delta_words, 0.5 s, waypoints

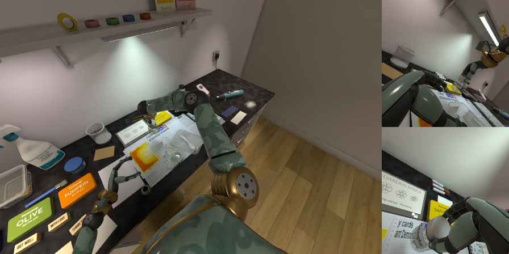R -202 492 446, -1 100 -1, -23 1 97, 37, tips 13 13 104, 18 63 105, 2 61 105. L -239 515 220, 76 13 64, 64 5 -77, 72, tips 13 3 104, 18 -82 105, 3 -82 105. Camera 1387, 0 76 64, 100 0 0

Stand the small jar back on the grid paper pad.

R down 50 away 22 tipaway 1 ccw 5 close 15t499516497i499488498m501495499 L right 0 open 1t500500500i500499500
